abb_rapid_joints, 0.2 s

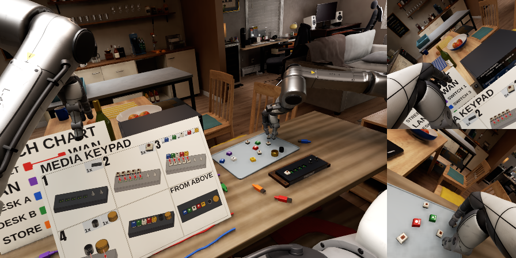R joints 78 57 -60 96 -119 81 -118, 679 -171 56, -1 0 -100, 99 -11 -1, 15, tips 15 29 134, 16 73 135, 7 47 80, -11 44 71. L joints 62 91 -13 111 92 -100 38, 534 453 333, 0 0 -100, -100 0 0, 104, tips 9 10 133, 25 -112 135, 7 -113 135, -11 -113 131. Torso joints 540. Base. Camera -8 359 516, 86 -26 -43, -34 -93 -13
T_ROB_R: MoveAbsJ [78.0,57.0,-59.9,96.4,-119.1,81.1,-118.1], vmax, fine, tool0;
T_ROB_R: g_MoveTo 14.6;
T_ROB_R: Set_thumb [15.0,29.1,134.1];
T_ROB_R: Set_index [16.1,72.8,135.5];
T_ROB_R: Set_middle [6.9,47.0,80.4];
T_ROB_R: Set_ring [-10.9,43.8,71.3];
T_ROB_L: MoveAbsJ [62.0,90.7,-12.6,110.9,92.3,-100.2,38.1], vmax, fine, tool0;
T_ROB_L: g_MoveTo 103.7;
T_ROB_L: Set_thumb [8.8,9.9,133.1];
T_ROB_L: Set_index [24.9,-112.5,134.8];
T_ROB_L: Set_middle [6.5,-112.6,135.3];
T_ROB_L: Set_ring [-11.4,-113.2,131.3];
Set_torso [540.2];
Set_base [0.0,0.0,0.0];

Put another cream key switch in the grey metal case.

T_ROB_R: MoveAbsJ [77.7,56.6,-60.3,96.1,-120.2,80.9,-117.6], vmax, fine, tool0;
T_ROB_R: Set_thumb [15.5,29.1,134.2];
T_ROB_R: Set_index [15.9,73.4,135.9];
T_ROB_R: Set_middle [6.8,47.4,80.0];
T_ROB_R: Set_ring [-10.8,43.7,70.8];
Set_base [-0.1,0.1,0.0];
